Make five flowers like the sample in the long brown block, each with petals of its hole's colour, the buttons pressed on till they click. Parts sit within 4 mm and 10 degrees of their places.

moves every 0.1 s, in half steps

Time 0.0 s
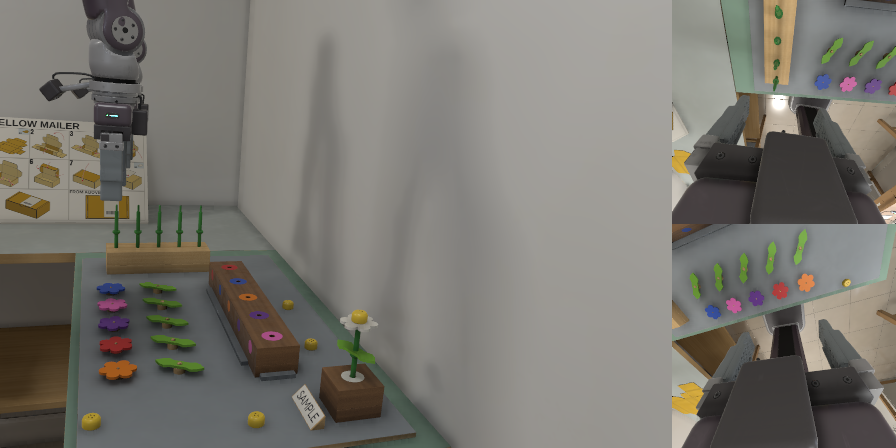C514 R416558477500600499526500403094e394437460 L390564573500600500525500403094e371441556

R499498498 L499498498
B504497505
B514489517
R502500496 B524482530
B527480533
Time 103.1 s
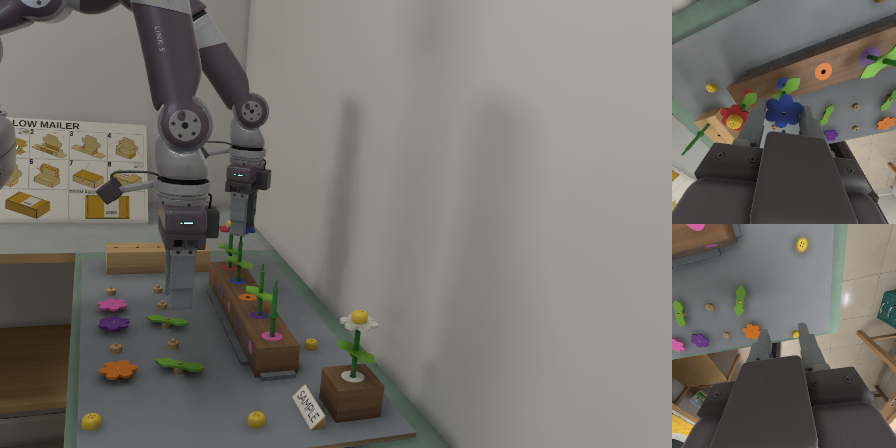C514 R449584441499600499535500406041e425461437 L458586541500600500484500401048e409479530

L498506501
L497508500
L497508500
L497506500
L497506500
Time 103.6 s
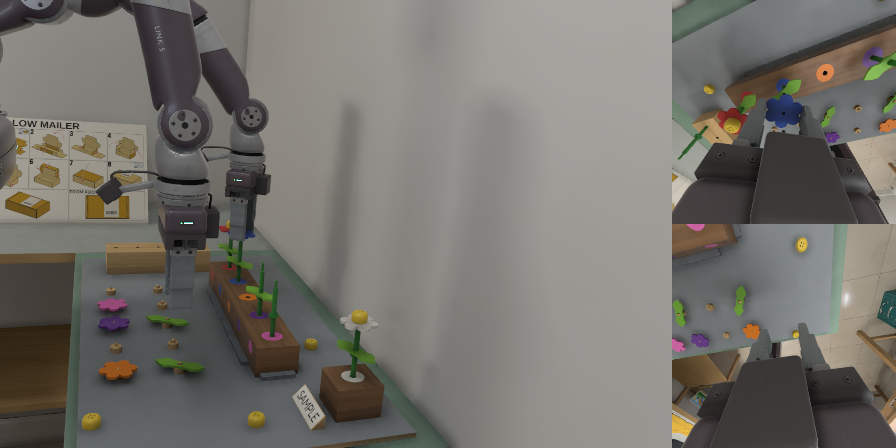C514 R449584441499600499535500406041e425461437 L458588541500600500484500401048e410481531

L497508500
L498508501
L498508501
L497508500
L497506500
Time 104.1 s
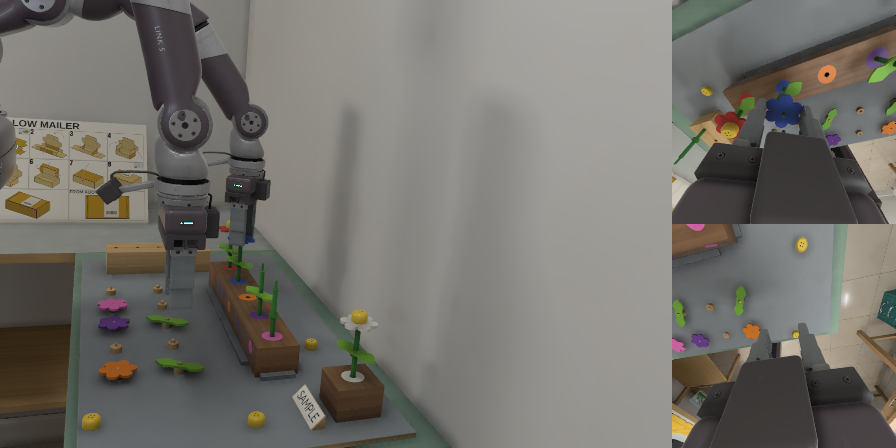C514 R449584441499600499535500406041e425461437 L458591541500600500484500401048e411483531

hold
hold
hold
L497498500500500500515
hold
hold
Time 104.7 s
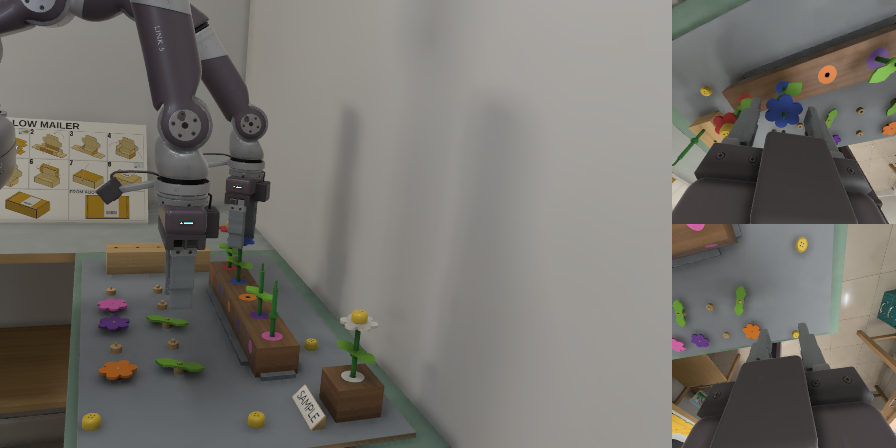C514 R449584441499600499535500406041e425461437 L458591541500600500484500401063e411483531

hold
L497490500
L497474500
L497460512500494500500
L494454532500486500500
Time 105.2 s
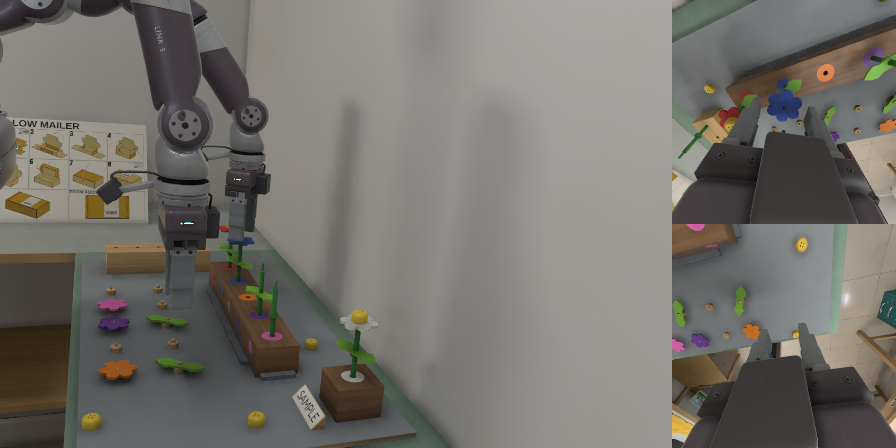C514 R449584441499600499535500406041e425461437 L458587542500600500486500401063e409480531

L489458554500476500500
L485464572500468500500
L485472582500464500500
L484482585500462500500
L484496585500462500500
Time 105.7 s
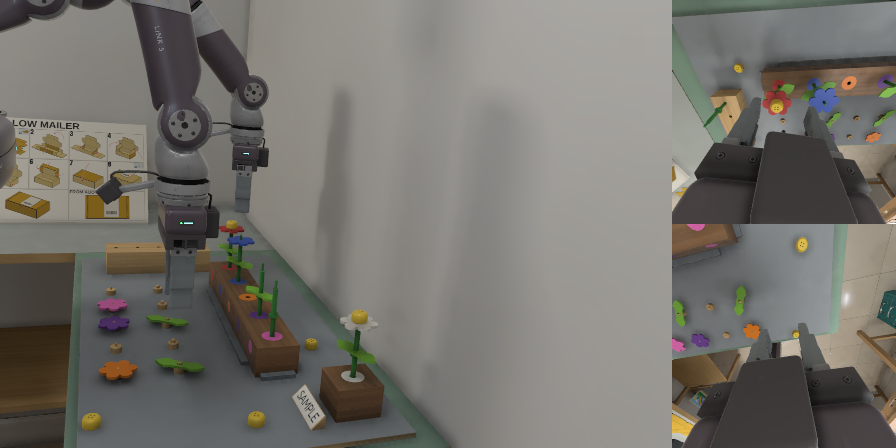C514 R449584441499600499535500406041e425461437 L455578561501600500516500401063e404476542

L485510582501462502500
L486528581503462500500
L486552577502466499500
L487572568502470499500
L490590553500476500500
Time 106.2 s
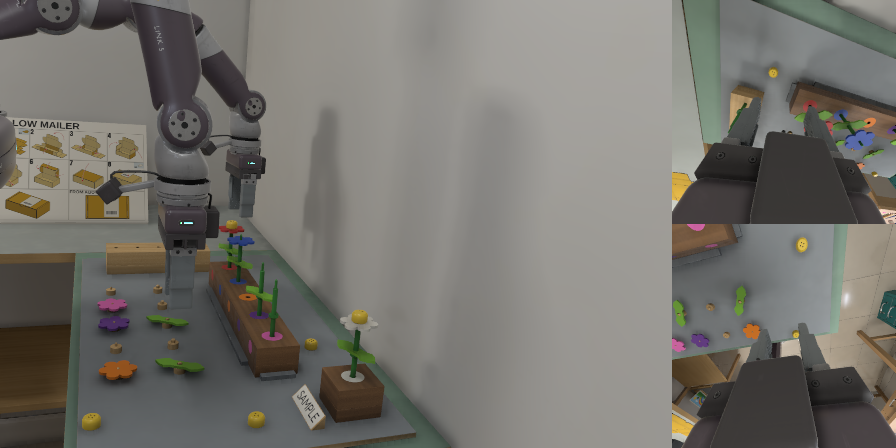C514 R449584441499600499535500406041e425461437 L451589583500600500548500412063e404489555

L493598533502484499500
L496596518502492499500
L498578507502496499500
L498556501
L499530498
